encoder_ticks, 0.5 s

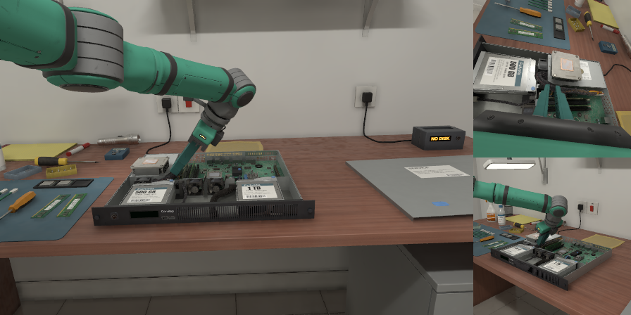R joints 52 75 90 34 135 93 -130, 505 -653 822, 57 27 -77, 59 -79 17, 14. Camera -231 -126 1126, 67 -68 -30, -72 -69 -3
2636,2897,3074,2438,3581,3111,564,14

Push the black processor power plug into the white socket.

2646,2892,3075,2419,3583,3097,569,14
